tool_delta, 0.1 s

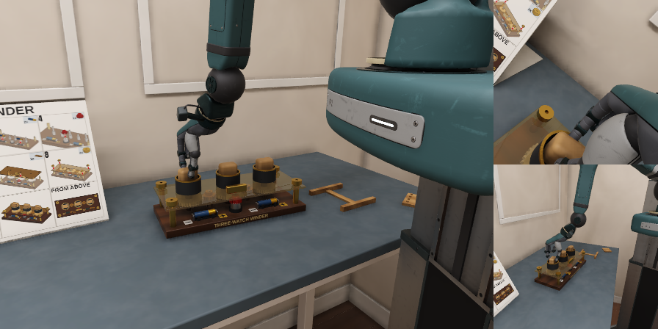R -136 265 783, -11 99 -6, -54 -1 84, 13, tips 15 27 124, 15 64 125, 6 45 63. Base. Camera 385, 0 31 95, 100 -1 0

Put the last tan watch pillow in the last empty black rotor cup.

R499499501498509512487t501507498i501494498m500500500 B500500500
